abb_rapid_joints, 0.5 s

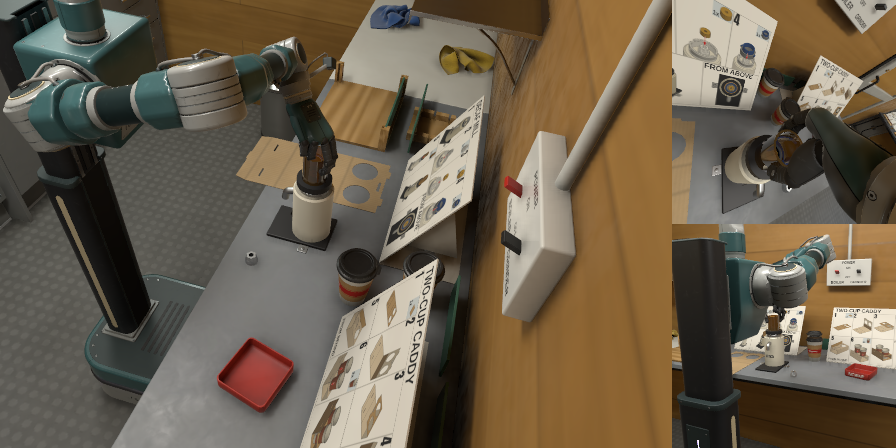R joints 113 5 -107 102 -98 97 -49, 489 79 229, -1 -1 -100, 79 -61 0, 50, tips 17 14 124, 24 78 126, 6 80 126, -10 42 56, -22 42 51. Torso joints 691. Base. Camera 689 -746 912, -12 68 -72, 96 25 8
MoveAbsJ [112.6,4.8,-106.6,101.8,-98.3,96.7,-49.0], vmax, fine, tool0;
g_MoveTo 49.6;
Set_thumb [16.8,14.4,124.4];
Set_index [24.3,78.2,125.6];
Set_middle [6.5,79.7,125.8];
Set_ring [-9.9,42.0,56.1];
Set_little [-21.7,41.8,50.8];
Set_torso [691.3];
Set_base [0.0,0.0,0.0];

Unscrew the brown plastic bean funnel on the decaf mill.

MoveAbsJ [110.5,24.3,-105.2,115.7,-112.2,63.5,-103.7], vmax, fine, tool0;
g_MoveTo 35.1;
Set_thumb [13.2,43.2,117.5];
Set_index [22.6,63.3,123.1];
Set_middle [5.7,62.8,121.3];
Set_ring [-9.9,42.8,56.1];
Set_little [-21.4,41.9,50.6];
